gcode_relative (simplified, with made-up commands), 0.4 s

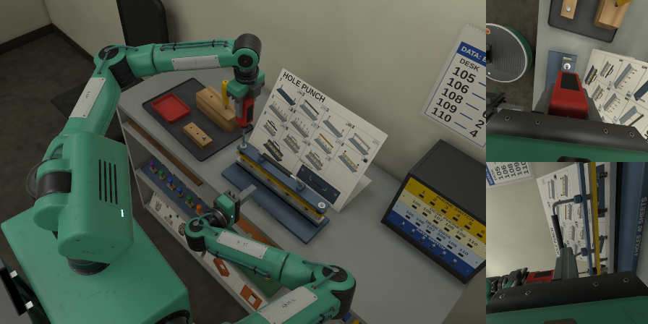R 519 93 161, 99 12 0, 0 0 -100, 0. L 634 271 282, 1 0 -100, 99 11 1, 42. Base. Camera 29 -411 1151, 42 47 -78, 77 -63 3

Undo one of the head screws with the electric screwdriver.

T1 G91 G1 X-0.1 Y0.1 Z0.1 A0.0 B0.0 C0.0 S0.5
T2 G91 G1 X17.0 Y-19.5 Z34.6 A0.3 B0.0 C-2.7 S31.8
